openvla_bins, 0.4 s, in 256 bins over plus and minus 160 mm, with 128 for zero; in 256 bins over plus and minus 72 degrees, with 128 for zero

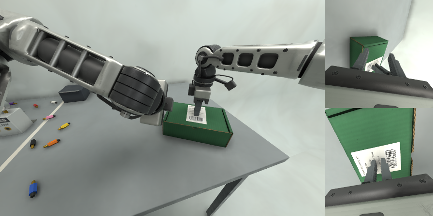R 142 15 447, 1 82 57, -25 56 -79, 12. L 0 -3 372, 20 11 97, 16 -98 8, 50. Base. Head 18 34. Camera 348, 0 -83 -55

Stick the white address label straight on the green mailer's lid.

126 119 114 128 128 128 29 126 127 129 128 128 128 117 128 128 128 128 128
